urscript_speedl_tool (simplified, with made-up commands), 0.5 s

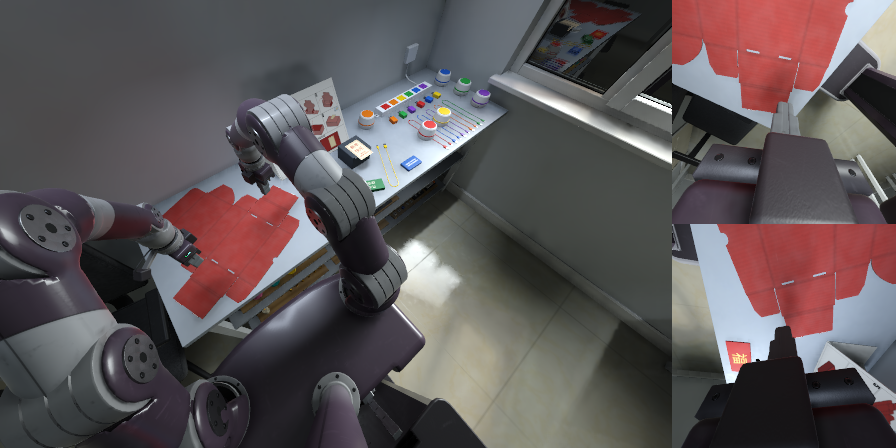R -244 631 504, 1 100 0, -85 1 53, 0. L -403 633 243, 0 100 0, 87 0 -49, 0. Base. Camera 834, 0 86 50, 100 0 0

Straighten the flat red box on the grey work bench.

right: speedl(in_tool([0.005, 0.011, -0.002, -0.01, -0.01, -0.04]), a=5)
right: rq_move(255)
left: speedl(in_tool([-0.001, 0.000, 0.000, 0.00, 0.00, 0.00]), a=5)
left: rq_move(255)
set_base([0.000, 0.000, 0.000])
